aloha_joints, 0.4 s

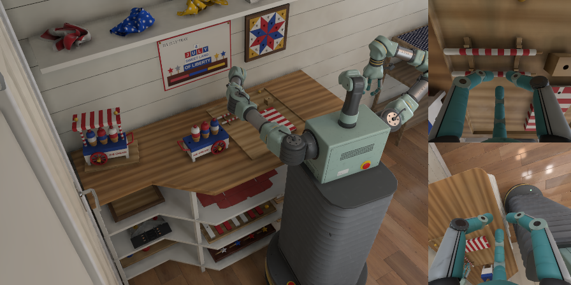R joints 130 71 -95 128 -110 137 48, 305 -336 278, 0 0 -100, -79 62 0, 28, tips 0 -22 147, 19 11 147, -19 11 146. L joints 92 17 -103 46 -110 99 -52, 662 191 59, 0 0 -100, 65 -76 0, 26, tips 0 21 147, 18 -10 147, -18 -10 146. Torso joints 320. Base. Camera -891 834 1395, 70 -22 -68, -34 -94 -4
[1.602, 0.298, -1.790, 0.796, -1.928, 1.722, -0.906, 0.18, 0.000, 0.021, 0.147, 0.018, -0.010, 0.147, -0.018, -0.010, 0.146, 2.276, 1.237, -1.654, 2.242, -1.918, 2.389, 0.842, 0.20, 0.000, -0.022, 0.147, 0.019, 0.011, 0.147, -0.019, 0.011, 0.146, 0.320, 0.000, 0.000, 0.000]

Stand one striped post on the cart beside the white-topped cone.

[1.584, 0.295, -1.789, 0.788, -1.928, 1.710, -0.908, 0.19, 0.000, 0.021, 0.147, 0.018, -0.011, 0.147, -0.019, -0.011, 0.146, 2.275, 1.237, -1.654, 2.242, -1.918, 2.389, 0.842, 0.20, 0.000, -0.022, 0.147, 0.019, 0.011, 0.147, -0.019, 0.011, 0.147, 0.320, 0.000, 0.000, 0.000]
